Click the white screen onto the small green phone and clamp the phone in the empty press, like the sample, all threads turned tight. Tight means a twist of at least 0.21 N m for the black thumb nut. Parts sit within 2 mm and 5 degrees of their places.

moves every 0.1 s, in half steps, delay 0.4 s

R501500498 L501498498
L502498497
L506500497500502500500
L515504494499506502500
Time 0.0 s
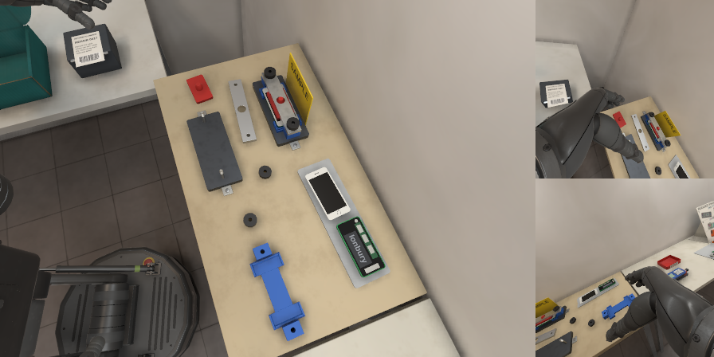C569 R466598229536560572592492461096t515488623i521606624m504606625r487607622l472604602e447586131 L432589360583555491509472405096t515512623i521394624m504394625r487393622l472396602e335604356

L525508496498510503500e524510518
L536512493500514504500e538514526
L545516489499518506500e550516530
L554520485499522506500e556518531
R502498497 L564522481499528506500e567518531
L573524472501532507500e575522533
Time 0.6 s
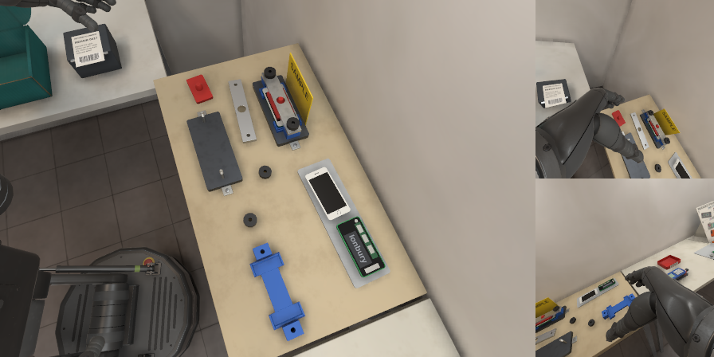C569 R466598229536560572592492461096t515488623i521606624m504606625r487607622l472604602e447586131 L435590360582556487505471404096t515512623i521394624m504394625r487393622l472396602e339605359

L581526463501534510500e589522534
L588526453505538512500e600516531
L592528442507542513500e612516526
L595528429509544512500
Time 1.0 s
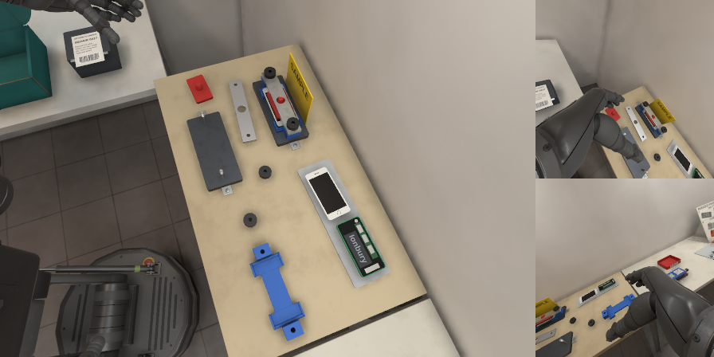C569 R466598229536560572592492461096t515488623i521606624m504606625r487607622l472604602e447586131 L444594357577559476493470405096t515512623i521394624m504394625r487393622l472396602e347608363

L597528417512546511500
L596526407515548511500e625504501
L592524393517550510500e627496491
L586522383519550511500e628492480
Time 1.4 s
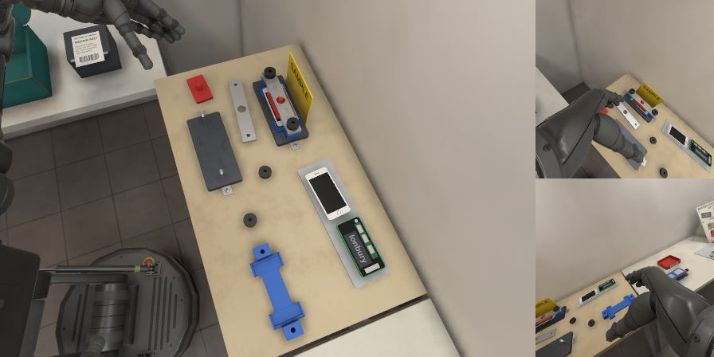C569 R466598229536560572592492461096t515488623i521606624m504606625r487607622l472604602e447586131 L460599348564565459471471409096t515512623i521394624m504394625r487393622l472396602e367612369

L579522375524550511500e630484468
L571520370527550508500e627482457
L561518367528550507500e619476447
L550518365531548506500e607474443
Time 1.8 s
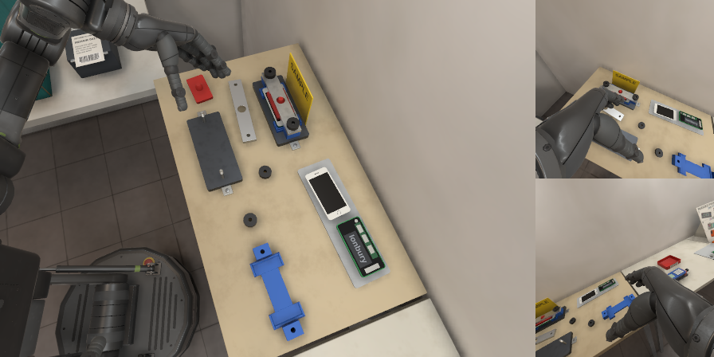C569 R466598229536560572592492461096t515488623i521606624m504606625r487607622l472604602e447586131 L477605331543574448446475420096t515512623i521394624m504394625r487393622l472396602e391613370

L539518368532546504500e601472435
L528518371533544502500e592472430
L522516379531542501500e582472427
L515516387532538500500e571470427
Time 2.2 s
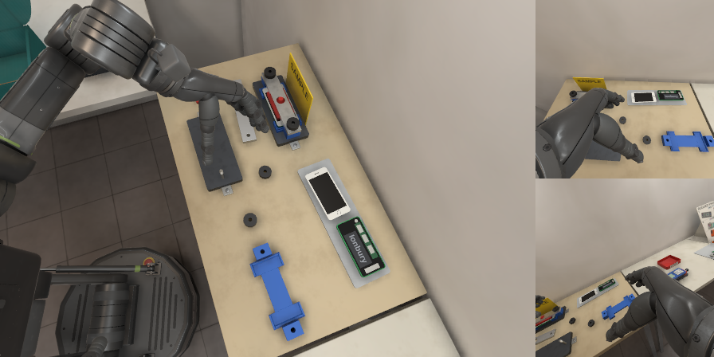C569 R466598229536560572592492461096t515488623i521606624m504606625r487607622l472604602e447586131 L492611303517586453420484442096t515512623i521394624m504394625r487393622l472396602e422608359

L509514397531534499500e561470429
L503514408528530500500e550470432
L499512419526528499500e541472436
L498510430524524498500e533474441
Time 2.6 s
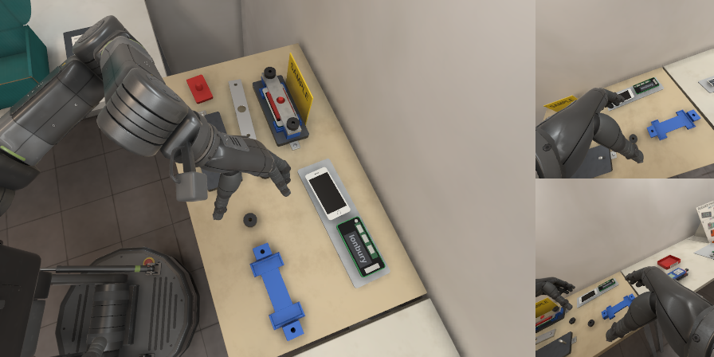C569 R466598229536560572592493461096t515488623i521606624m504606625r487607622l472604602e447586131 L497615282504594468408492463096t515512623i521394624m504394625r487393622l472396602e435603348

L497508443520520497500
L497510457514516499500
L496506470512512500500
L496502482507506499500
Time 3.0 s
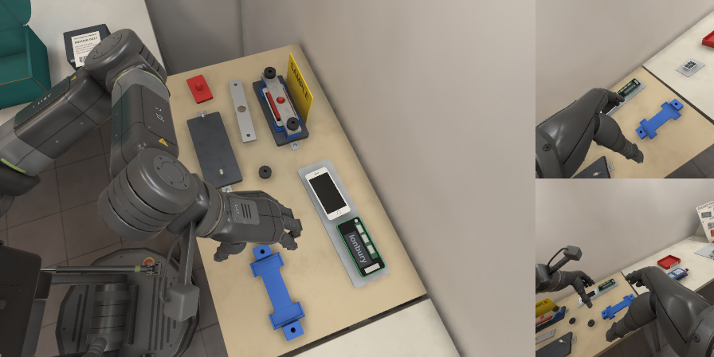C569 R466598229536560572592492461096t515488623i521606624m504606625r487607622l472604602e447586131 L499618264499599487402497482096t515512623i521394624m504394625r487393622l472396602e445598335

hold
hold
L497498501
hold
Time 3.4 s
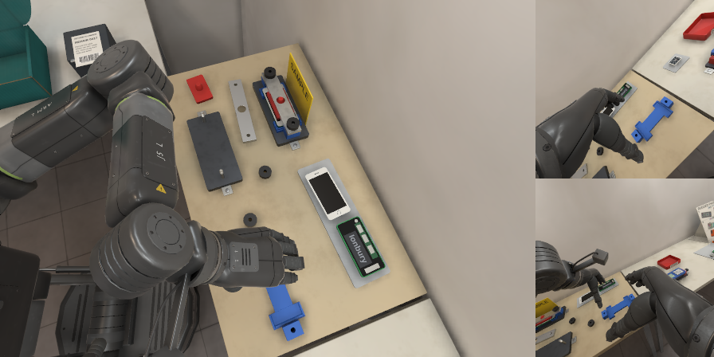C569 R466598229535560572592493461096t515488623i521606624m504606625r487607622l472604602e447586131 L499620255499600500400499494096t515512623i521394624m504394625r487393622l472396602e450595326

hold
hold
hold
L497496501
L495496502
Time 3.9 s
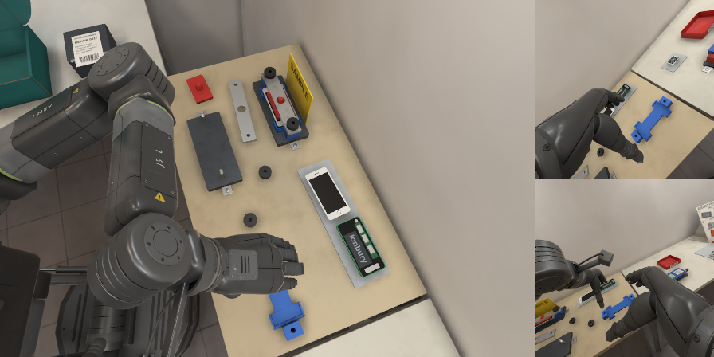C569 R466598229535560572592493461096t515488623i521606624m504606625r487607622l472604602e447586131 L499621254500600500400500495096t515512623i521394624m504394625r487393622l472396602e450595325

hold
L497496501
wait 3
Li498500500m500513500r500505501
Li496500500m500539491r500528499l501515506
Li495500500m501557468r501560478l505546502
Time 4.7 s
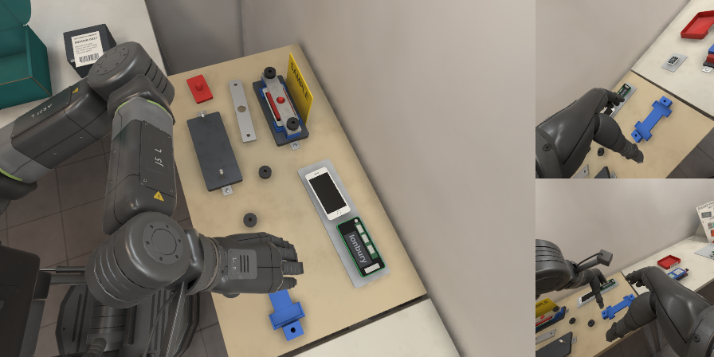C569 R466598229535560572592493461096t515488623i521606624m504606625r487607622l472604602e447586131 L498620254500600500400500495096t515512623i521394624m504394625r487393622l472396602e450594326

Lm502547453r502559452l507563478
Li498500500m502523459r504535447l506548454
Ll504520457
Ll500501478
Ll501500496
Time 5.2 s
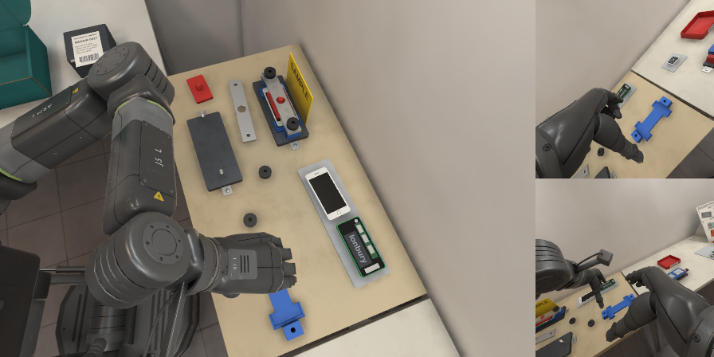C569 R466598229535560572592493461096t515488623i521606624m504606625r487607622l472604602e447586131 L498620254500600500400500495078t515512623i517395624m505444606r486440612l474427609e450594325

R499496490 Lt500496501i500504501r500500499l500499497
R500492468 Lt500490501i499510501
R500488438 L500506500t500489501i500511501
R501482409 L504522497501494498500t500488500i500513497
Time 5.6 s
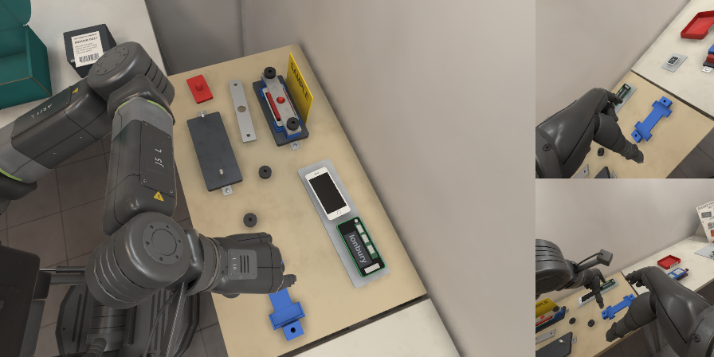C569 R466598229535560572592493461096t515488623i521606624m504606625r487607622l472604602e447586131 L498620254500600500400500495072t515512623i516395624m506456575r490460567l478461562e450594325

R503478389 L509540496501490498500t500489495i500513489
R505478381 L514554496500486500500t500488488i501514483e510518490
R504478386 L516564495500484500500t500488483i500507487
R503480396 L520572497500480500500t500494489i500503492
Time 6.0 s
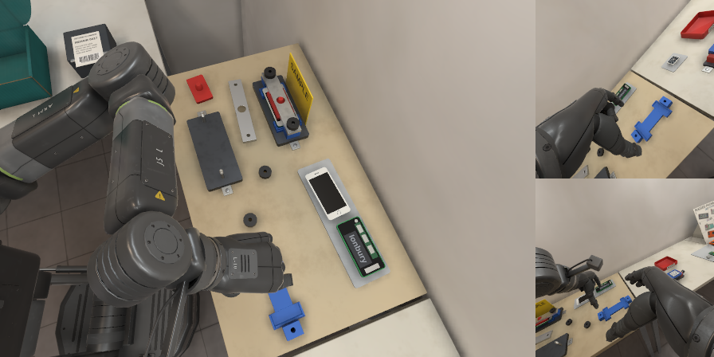C569 R467596219536560572592493461096t515488623i521606624m504606625r487607622l472604602e439591120 L499622254500600500400500493053t515500624i515408625m506456574r490460566l478461560e450595325

R503480412 L522576498500480500500t500497494i500500499
R502486435 L522580498500480500500t500498500i501503500m500500499r500500499
R500490459 L522578498500480500500t500499499i500501500m500501500r500499500
R498494483 L520572497500482500500t500498499i500502499r500500499e513532480
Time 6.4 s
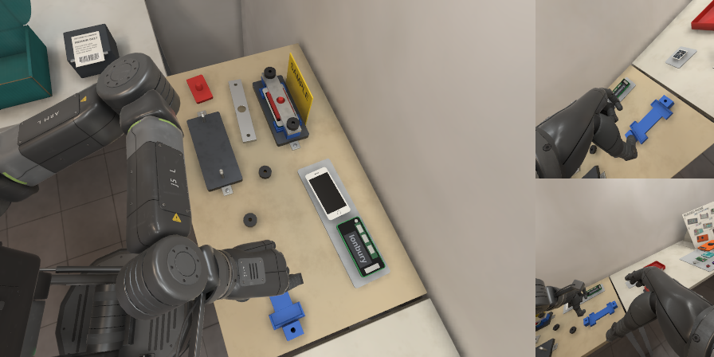C569 R468593199535560572592493461096t515488623i521606624m504606625r487607622l472604602e423600106 L502632253500600500401500485033t516486611i516421609m506456574r490460566l478461560e452598324

L517566498501484498500t500500498i499499499r500500501e512528479
L514558499499486497500i500499500e510526483
L510548499498490499500i500499500
L504538500500494500500
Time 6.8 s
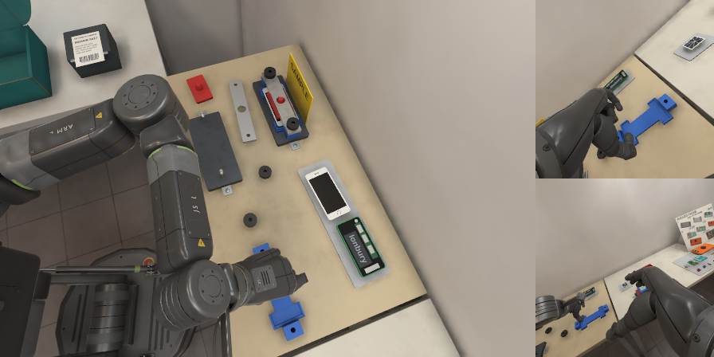C569 R469591186535560572592493461096t515488623i521606624m504606625r487607622l472604602e408607099 L507649252499600500405499470029t516484608i516423608m506457574r490459566l478461559e456608319

L502524501
L499512502
hold
hold
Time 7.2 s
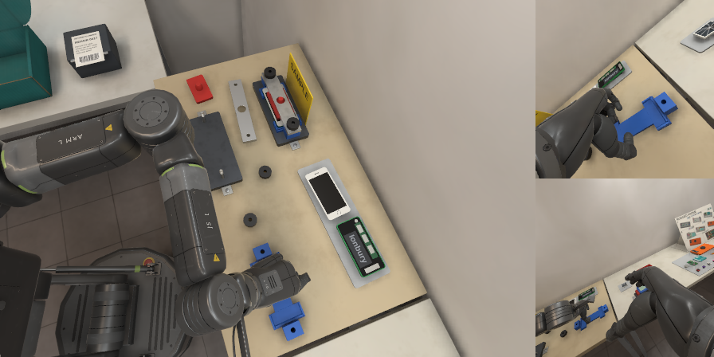C569 R469591186535560572592493461096t515488623i521606624m504606625r487607622l472604602e408607099 L509660252500600500407500463029t516484607i516422608m506457574r490460566l478461559e457612317

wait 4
R496496503
hold
hold
R498496503
hold
hold
L499500502
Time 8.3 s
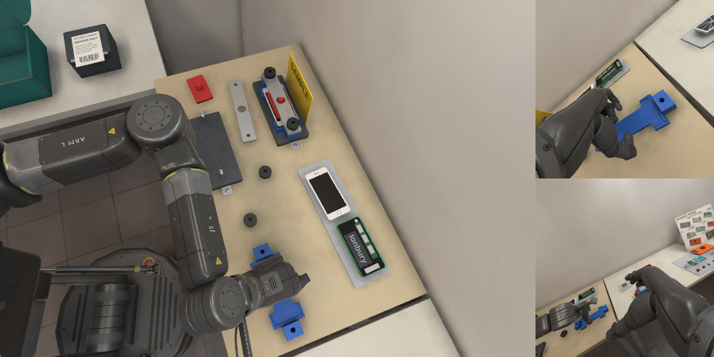C569 R468590186535560572592493461096t515488623i521606624m504606625r487607622l472604602e409607099 L509662252500600500407500463029t516484607i516422608m506457574r490460566l478461559e457613317

R496498503 L499504502500498500500
L499508502
L497510501
L497510501498500499500
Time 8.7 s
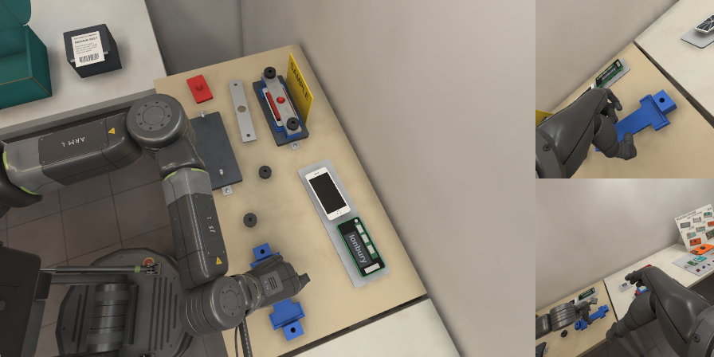C569 R468590187535560572592493461096t515488623i521606624m504606625r487607622l472604602e409607099 L509662252500600500407500463029t516484607i516422608m506457574r490460566l478461559e457613317

L497510501
L499510502
L499510502
L499512502
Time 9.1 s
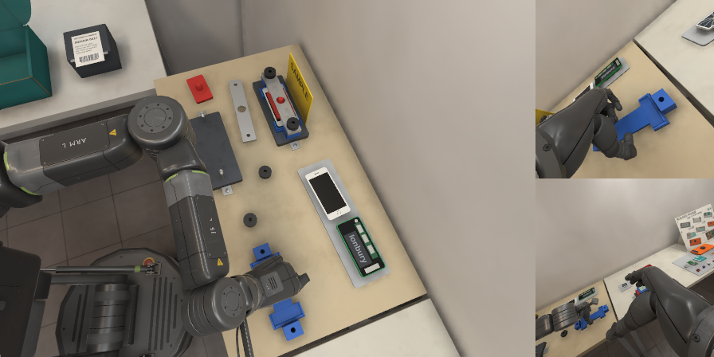C569 R468590187535560572592493461096t515488623i521606624m504606625r487607622l472604602e409607099 L510663252500600501407500462029t516484607i516422608m506457574r490460566l478461559e457614316

L497512501
L497510501
L497508501
L499508502
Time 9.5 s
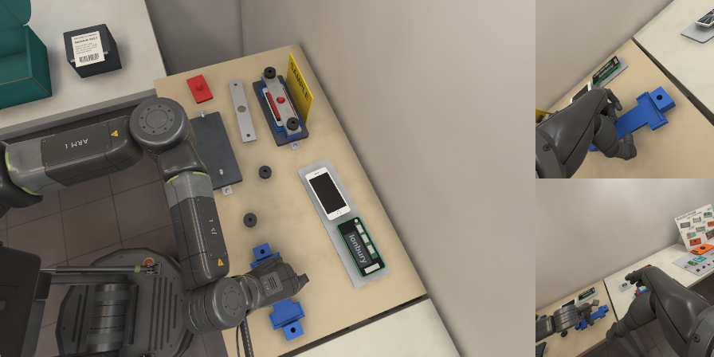C569 R468590187535560572592493461096t515488623i521606624m504606625r487607622l472604602e409607099 L510666252500600500407500462029t516484607i516422608m506457574r490460566l478461559e457616317

L499508502
L499508502
L497508501
L499498502
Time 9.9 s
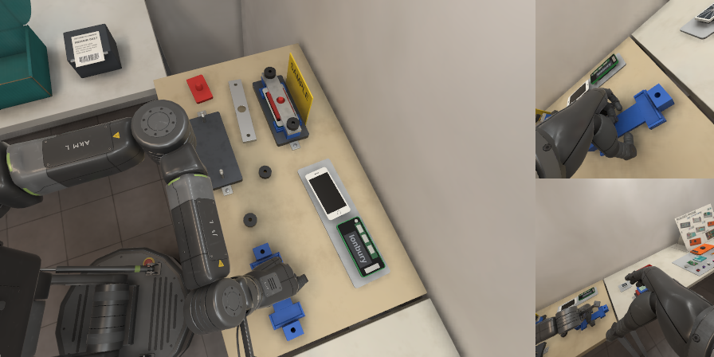C569 R468590187535560572592493461096t515488623i521606624m504606625r487607622l472604602e409607099 L510669251500600500407500462029t516484607i516422608m506457574r490460566l478461559e457617317

L498498503
hold
Lt501500500
hold
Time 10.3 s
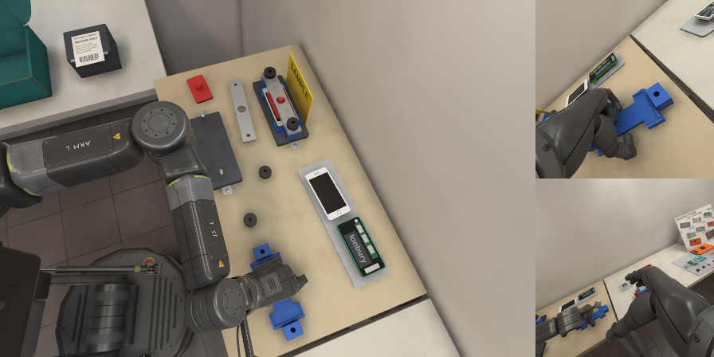C569 R468590187535560572592493461096t515488623i521606624m504606625r487607622l472604602e409607099 L510669251500600500407500462029t515484607i516422607m506457574r490460566l478461559e457618316

L497498501
Lt500498500i500503500
Lt500495499i500505500
hold
Lt501495500i501505500
Li501505500
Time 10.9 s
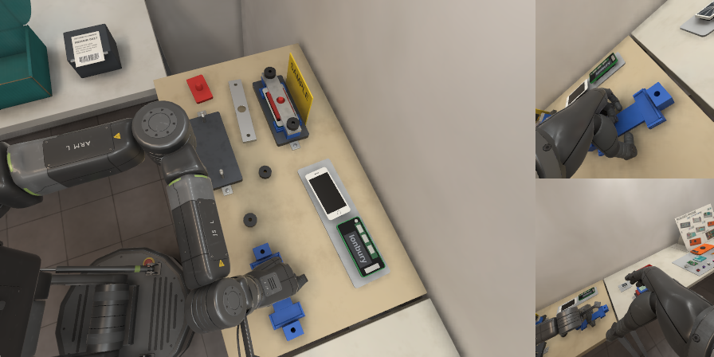C569 R468590187535560572592493461096t515488623i521606624m504606625r487607622l472604602e409607099 L510669252500600500407500462029t516484607i516422607m506457574r490460566l478461559e457618317

Lt500501500i500502499r500500499
Lt500498499i501503498m500500497r500500497l501500498
Lt500495499i501505498
Lm500500497r500500497l501499497
Lt500493499i500506499m500500497r500500497
Li500507499m500500497r500500497l501500498
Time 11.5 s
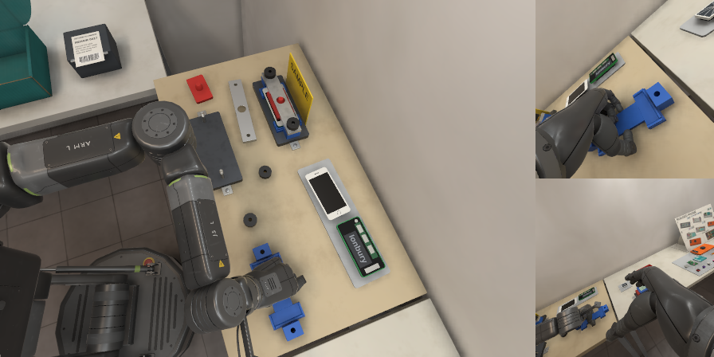C569 R468590187535560572592493461096t515488623i521606624m504606625r487607622l472604602e409607099 L510669251500600500407500462023t517480607i517428608m506457574r490460566l478461559e457618317

Lm500500497r500500497l500500498
Li501507498m500500497r500500497l500500498
hold
Lt501493498m500500497r500499497l500499498
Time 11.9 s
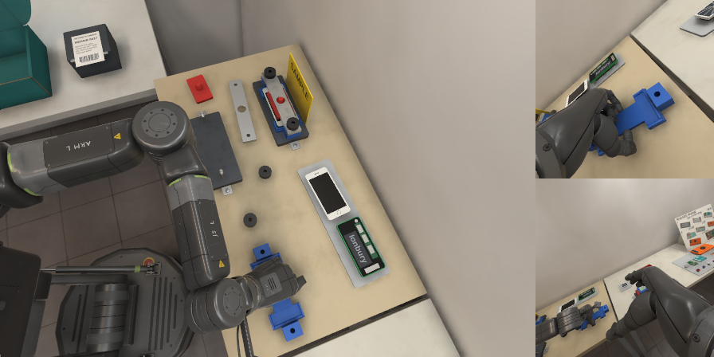C569 R468590187535560572592493461096t515488623i521606624m504606625r487607622l472604602e409607099 L509669251500600500407500462021t516479607i517428607m506457570r490460562l479460556e457618317

hold
L498486503m500500497l500499498
L498462503
L497430505m500499498r500499499l500499498
L493404512
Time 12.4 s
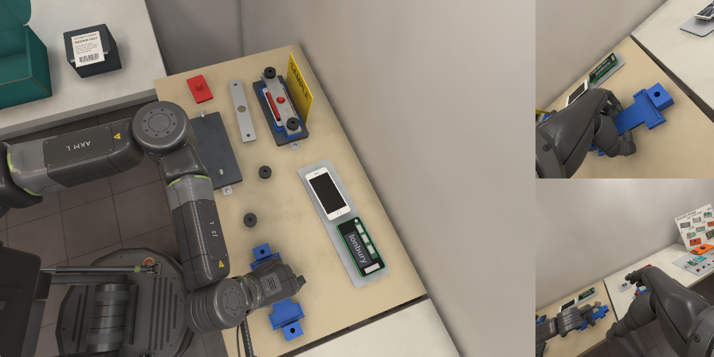C569 R468590187535560572592493461096t515488623i521606624m504606625r487607622l472604602e409607099 L510669251500600500407500462021t516479607i517429608m506457566r490459558l479459553e457618317

L480410535e485454531
L466436568m500499500r499499499e469466563
L454470594e455486589
L450488605499502502500e443502601
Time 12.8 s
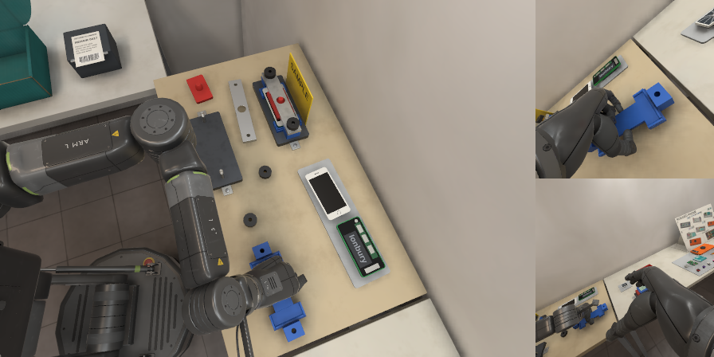C569 R468590187535560572592493461096t515488623i521606624m504606625r487607622l472604602e409607099 L510663252500600500407500462021t517479607i517429608m506457563r490459557l478458552e457615317

L448496606e436506597
L448496606e427502594
L448496606500502500500
L448496606
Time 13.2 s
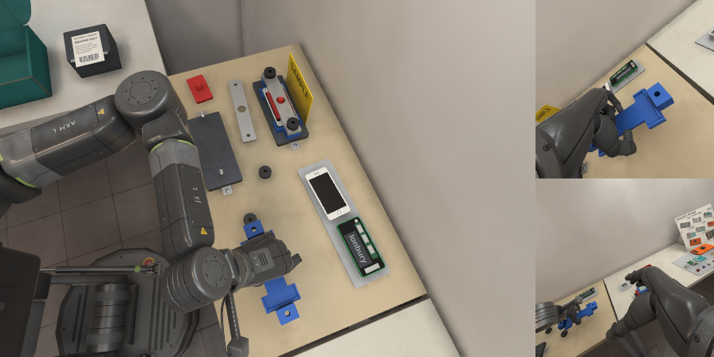C569 R468590186535560572592493461096t515488623i521606624m504606625r487607622l472604602e409607099 L504651263501600500407501462022t517479607i517429608m506455563r490458556l478458550e452609328

L449498604
L449496604
L448496606502502501500
L448496606
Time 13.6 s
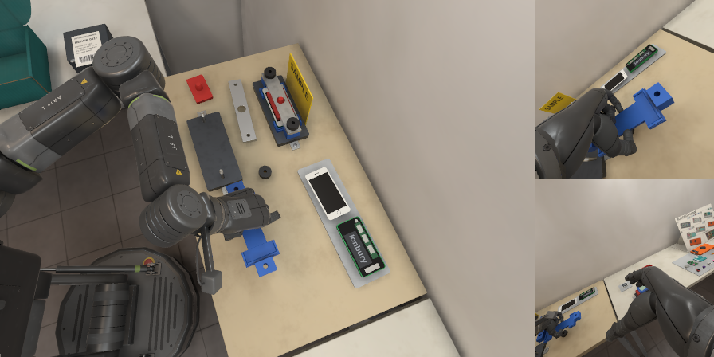C569 R468590187535560572592493461096t515488623i521606624m504606625r487607622l472604602e409607099 L493650286500600499407500464022t517479607i517429608m506455563r490458556l478458550e433610351

L448496606
L449496604
L450496598
L455496592500502500500
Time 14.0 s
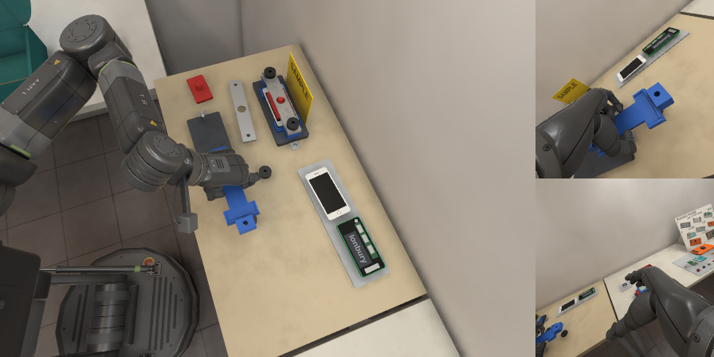C569 R468590187535560572592493461096t515488623i521606624m504606625r487607622l472604602e409607099 L485650303500600499407500464022t517479607i517429608m506455563r490458556l478458550e418612361

L465502570
L478514543
L490518517
L497512505
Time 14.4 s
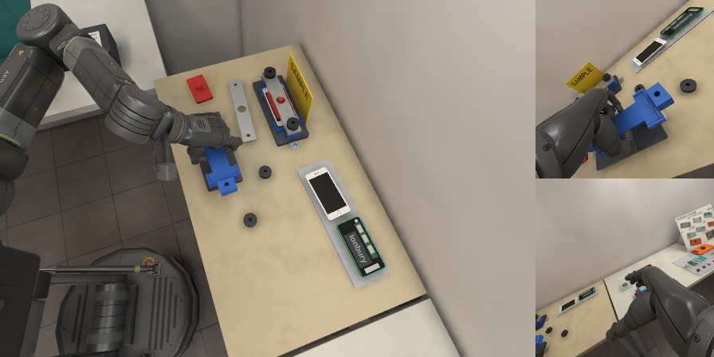C569 R468590187535560572592493461096t515488623i521606624m504606625r487607622l472604602e409607099 L474650326500600500406500465022t517479607i517429608m506455563r490458556l478458550e389615370

hold
hold
hold
hold
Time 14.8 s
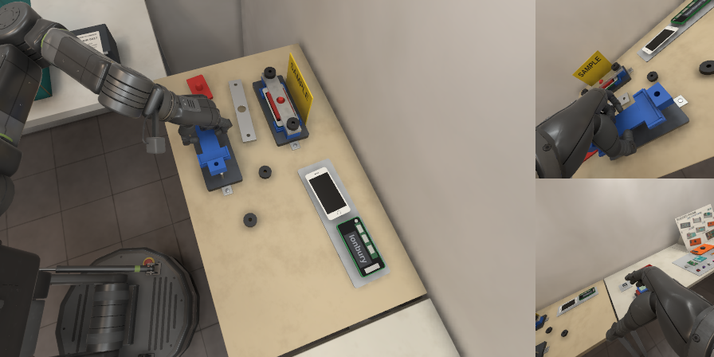C569 R468590187535560572592492461096t515488623i521606624m504606625r487607622l472604602e409607099 L470652334500600500406500466022t517479607i517429608m506455563r490458556l478458550e382615370

hold
hold
L502498497
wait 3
L505500498
L512500500500502500500
